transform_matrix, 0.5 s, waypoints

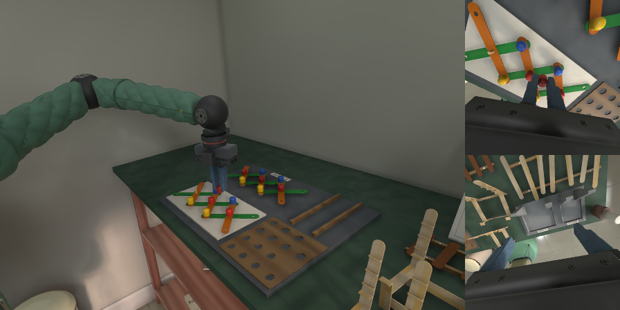R 679 -510 255, 0 0 -100, 0 -100 0, 110. L 651 198 74, 0 0 -100, 42 -91 0, 17. Base. Camera 309 -445 422, 49 80 -34, 83 -55 -9
right matrix: 1.000 0.000 -0.001 0.679 0.000 -1.000 0.002 -0.510 -0.001 -0.002 -1.000 0.255; gripper: 0.110
left matrix: 0.907 0.422 0.002 0.651 0.422 -0.907 -0.003 0.198 0.000 0.004 -1.000 0.074; gripper: 0.017
base: 0.000 0.000 0.000

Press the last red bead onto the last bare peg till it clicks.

right matrix: 1.000 0.000 0.000 0.679 0.000 -1.000 0.000 -0.511 0.000 0.000 -1.000 0.255
left matrix: 0.907 0.422 -0.001 0.624 0.422 -0.907 0.001 0.298 -0.001 -0.001 -1.000 0.061; gripper: 0.000
base: 0.000 0.000 0.001
